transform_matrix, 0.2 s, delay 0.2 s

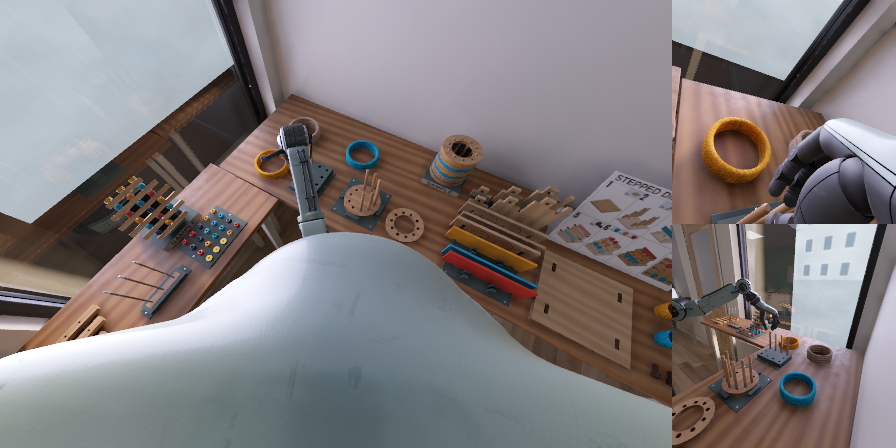R 682 235 999, 1 0 -100, 91 41 1, 16, tips 19 38 148, 31 73 150, 8 74 150, -13 48 79. Base. Head 5 64. Camera 92 7 1712, 43 4 -90, 9 -100 0
matrix: -0.413 0.910 0.014 0.682 0.911 0.413 -0.001 0.235 -0.007 0.012 -1.000 0.999; gripper: 0.016; thumb: 0.019 0.038 0.148; index: 0.031 0.073 0.150; middle: 0.008 0.074 0.150; ring: -0.013 0.048 0.079
base: 0.000 0.000 0.000
head: 0.094 1.119

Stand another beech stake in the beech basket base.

matrix: -0.422 0.906 0.013 0.683 0.906 0.422 0.006 0.240 0.000 0.015 -1.000 0.969; gripper: 0.014; thumb: 0.019 0.039 0.148; index: 0.031 0.072 0.150; middle: 0.008 0.072 0.150; ring: -0.013 0.048 0.080
